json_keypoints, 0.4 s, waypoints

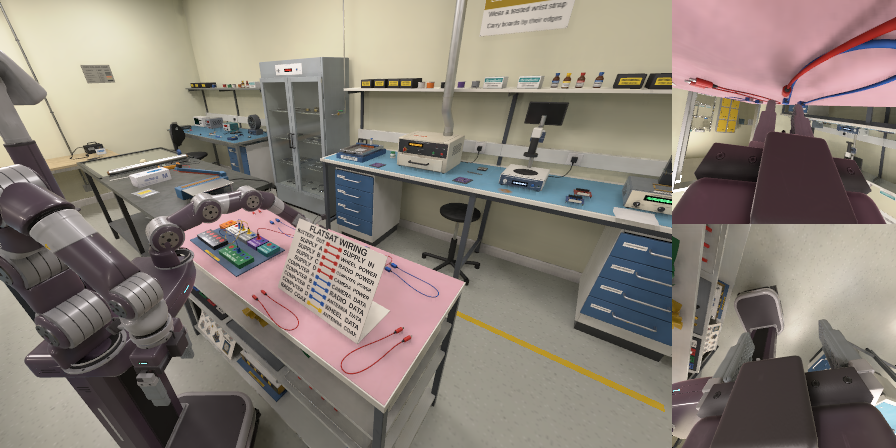R 310 -273 217, 0 0 -100, 0 -100 0, 94. L 644 494 43, 80 -14 -58, 16 99 -1, 25. Base. Camera 676 -645 773, -2 88 -47, 100 1 -3
{"right": {"points": [309.9, -272.6, 336.9, 309.7, -215.7, 216.8, 309.8, -329.7, 216.9]}, "left": {"points": [547.5, 510.5, 112.6, 647.4, 515.8, 42.6, 640.1, 471.9, 43.0]}, "base": [0.0, 0.0, 0.000]}

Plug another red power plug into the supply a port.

{"right": {"points": [310.1, -272.7, 336.8, 310.0, -215.7, 216.8, 310.0, -329.7, 216.8]}, "left": {"points": [557.8, 506.4, 86.0, 657.9, 514.9, 16.6, 652.0, 470.8, 17.0]}, "base": [0.1, -0.1, 0.000]}
